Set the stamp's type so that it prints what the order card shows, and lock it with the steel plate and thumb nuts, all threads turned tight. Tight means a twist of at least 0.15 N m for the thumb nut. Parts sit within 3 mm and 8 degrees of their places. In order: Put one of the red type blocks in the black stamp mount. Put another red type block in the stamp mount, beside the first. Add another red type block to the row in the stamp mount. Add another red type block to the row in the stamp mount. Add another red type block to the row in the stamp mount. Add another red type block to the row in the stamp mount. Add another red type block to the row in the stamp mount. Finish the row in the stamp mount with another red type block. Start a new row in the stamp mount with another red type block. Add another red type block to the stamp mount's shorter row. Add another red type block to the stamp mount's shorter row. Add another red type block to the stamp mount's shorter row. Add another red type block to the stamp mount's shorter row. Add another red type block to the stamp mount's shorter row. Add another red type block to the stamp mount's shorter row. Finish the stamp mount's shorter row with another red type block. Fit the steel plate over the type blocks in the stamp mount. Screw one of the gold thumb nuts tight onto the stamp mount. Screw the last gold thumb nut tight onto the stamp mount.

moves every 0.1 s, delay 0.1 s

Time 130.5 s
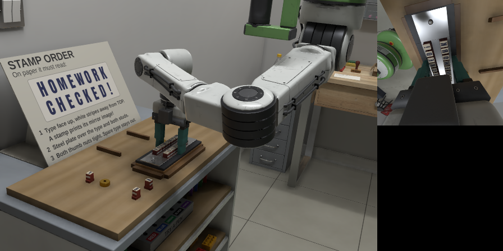C520 R493610491500600500411500546057e530557418

hold
R500501500
hold
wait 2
R501488500
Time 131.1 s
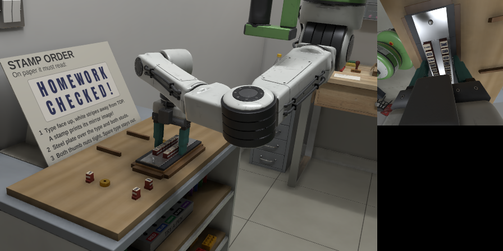C520 R493610491500600500411500546064e530557418

R500477501500502500467
R499480505500508500500
R497493509500517500500e490490504
R495499515500528500500
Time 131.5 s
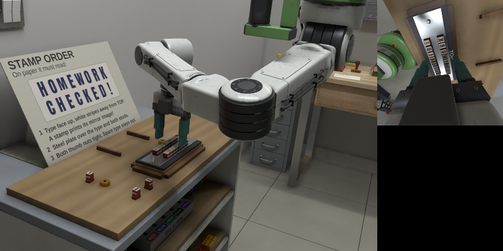C520 R493604493500600500415500553064e528554418

R494500520500538500500
R493500523500542500500
R493500523500542500500e479491517
R493499523500542500500e480489516
